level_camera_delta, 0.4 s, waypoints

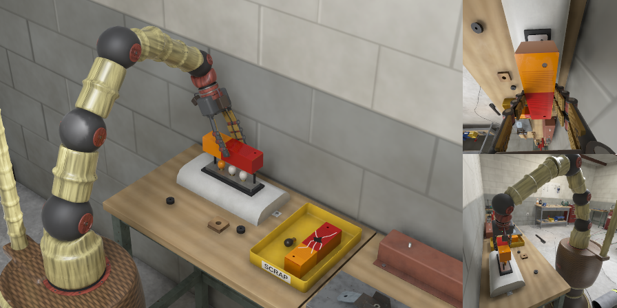R 0 1284 1872, 36 88 -32, 65 1 76, 55. Camera 1460, 0 57 82, 100 0 0

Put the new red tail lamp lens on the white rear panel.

R500521501500500500495
